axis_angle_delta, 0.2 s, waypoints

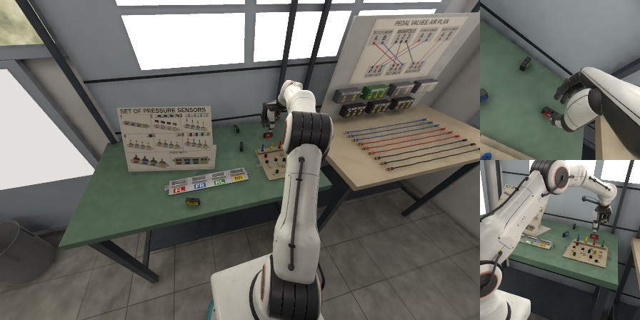R 789 -281 931, 0 0 -100, 100 -3 0, 39, tips 21 36 177, 34 97 178, 9 96 178, -14 57 94, -30 56 84. Base. Camera 21 131 1492, 68 -21 -70, -30 -95 0

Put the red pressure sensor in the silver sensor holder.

position: -0.5 -0.5 -1.9; rotation: 0.05 0.23 0.97 0.2; gripper: 3.9; thumb: 0.0 0.0 0.0; index: 0.0 0.0 0.0; middle: 0.0 0.0 0.0; ring: 0.0 0.0 0.0; little: 0.1 0.0 -0.1
base: 0.0 0.0 0.0
